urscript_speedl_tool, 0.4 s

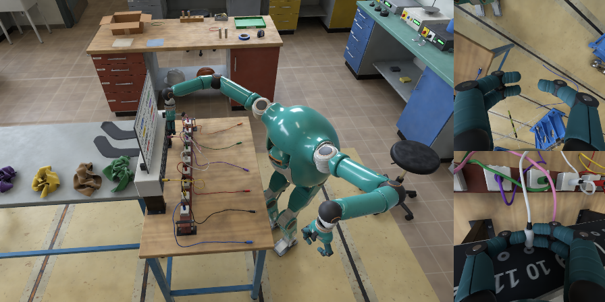R -328 1109 1269, 1 94 -33, 13 -33 -94, 7, tips 0 -12 128, 12 12 130, -12 11 130. L 325 1030 523, 0 100 0, 54 0 -84, 24, tips 0 21 129, 12 -20 130, -12 -20 130. Base. Camera 1300, -1 70 71, 100 1 0

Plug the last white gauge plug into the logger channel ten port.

speedl(in_tool([-0.022, -0.003, 0.000, 0.00, 0.00, 0.00]), a=5) # right
rq_move(255) # right
set_thumb([0.000, 0.000, 0.000]) # right
set_index([0.000, 0.000, 0.000]) # right
set_middle([0.000, 0.000, 0.000]) # right
speedl(in_tool([0.000, 0.000, 0.000, 0.00, 0.00, 0.00]), a=5) # left
rq_move(207) # left
set_thumb([0.000, 0.000, 0.000]) # left
set_index([0.000, 0.000, 0.000]) # left
set_middle([0.000, 0.000, 0.000]) # left
set_base([0.000, 0.000, 0.000])
